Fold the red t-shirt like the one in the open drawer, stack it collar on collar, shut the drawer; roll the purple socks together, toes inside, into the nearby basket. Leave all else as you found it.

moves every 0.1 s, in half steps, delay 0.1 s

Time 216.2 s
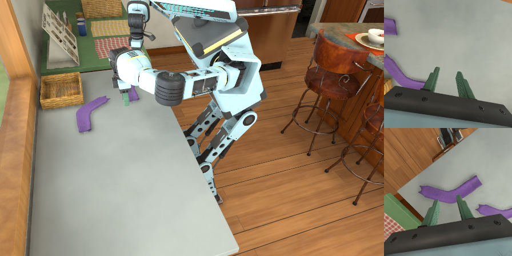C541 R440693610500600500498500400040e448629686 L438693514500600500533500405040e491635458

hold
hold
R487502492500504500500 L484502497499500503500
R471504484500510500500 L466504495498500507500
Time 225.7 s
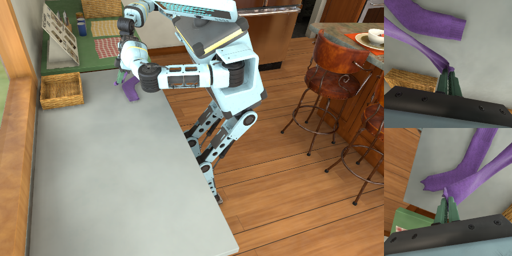C541 R424707631500600499448499415005e461642700 L419706576468594487537500407004e468658514

R517506530502498499500 L517506532
R512504523 L515506525
R508502516 L509502514
R503502508 L504500507
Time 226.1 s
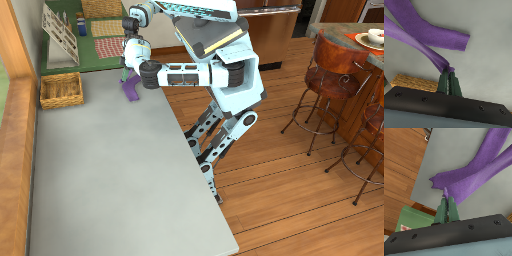C541 R427708637500600500449500414005e466645704 L422707582468594487538500407004e468659518

hold
R500500500
hold
hold
hold
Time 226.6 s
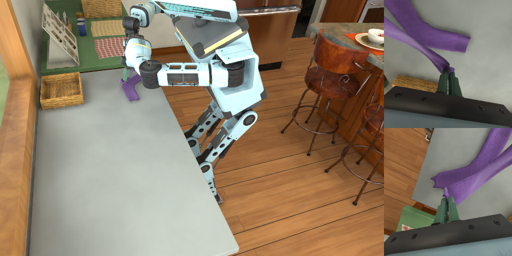C541 R427708638500600500449500414005e466645705 L423707583468594487538500407004e468659518

Le502510499
Le503524503
Le504530505
R498504501 L498504501500498500500
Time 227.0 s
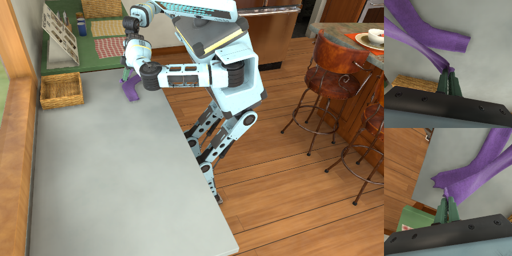C541 R427708638500600500449500414005e466645704 L423707583468594487537500407004e468663519

R494508502 L496510499
R492516503 L493516498499496503500
R492526501 L493526498499496503500
R498530501498500501500 L498530501
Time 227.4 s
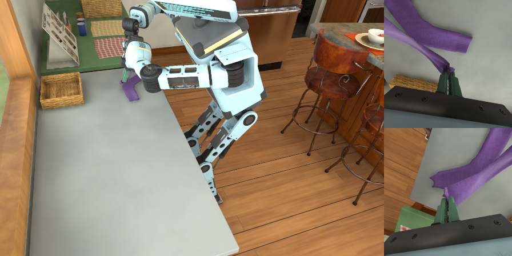C541 R426711638500600500449500414005e465646704 L421711582468594486540500408004e469665520

R508530499 L508530499
R516530499 L516528499
R521530499 L523530499
R523530499 L522530497500498500500
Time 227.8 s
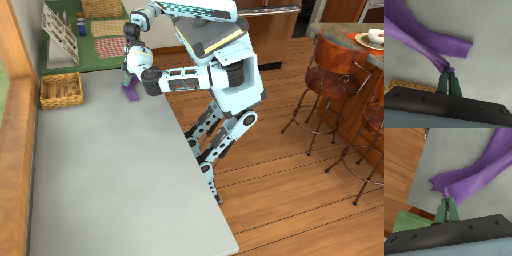C541 R429718638500600500449500414005e466648705 L424717582468594486540500408004e470669518

R522528497 L520530497
R520528497 L521530499
R518530498 L521530499
R518532498 L518530498
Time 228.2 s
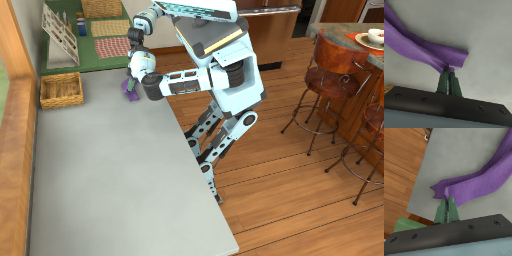C541 R433725638500600500449500414005e467649705 L429724582468594486541500409004e471674517

R516530499 L514530497
R513524500 L510526499
R508518499 L508518499
R504512499 L506512500
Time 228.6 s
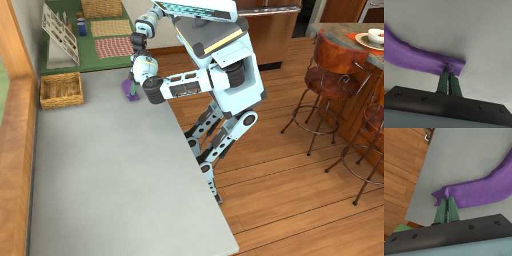C541 R436730637500600500449500414005e466650705 L431730582468594485541500409004e472677516

L503506501
hold
hold
hold
L502500495500500500512
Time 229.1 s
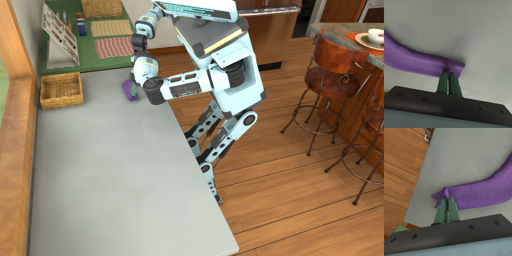C541 R436731637500600500449500414005e466650704 L432730582468594486541500409004e472678516

L505500490500500500522
L504500488
L504500488500500500504
L504500492
